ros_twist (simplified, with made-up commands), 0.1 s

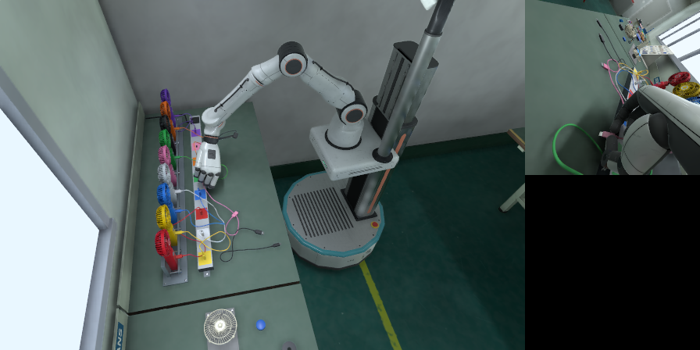R 721 35 17, 37 1 -93, 6 100 4, 0, tips 25 52 153, 26 81 156, 9 63 95, -14 59 84, -31 57 76. Base. Camera 689 956 1137, -15 -62 -77, -97 25 -1

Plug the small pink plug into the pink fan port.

twist: {linear: {x: 0.001, y: 0.001, z: -0.016}, angular: {x: 0.00, y: 0.00, z: 0.00}}
gripper: {position: 0.000}
thumb: {thumb_x: 0.005, thumb_y: -0.013, thumb_z: 0.008}
index: {index_x: -0.008, index_y: 0.022, index_z: 0.008}
middle: {middle_x: 0.001, middle_y: 0.005, middle_z: 0.018}
ring: {ring_x: 0.001, ring_y: -0.018, ring_z: 0.033}
little: {little_x: 0.000, little_y: 0.001, little_z: 0.024}
cmd_vel: {linear: {x: 0.000, y: 0.000}, angular: {z: 0.00}}
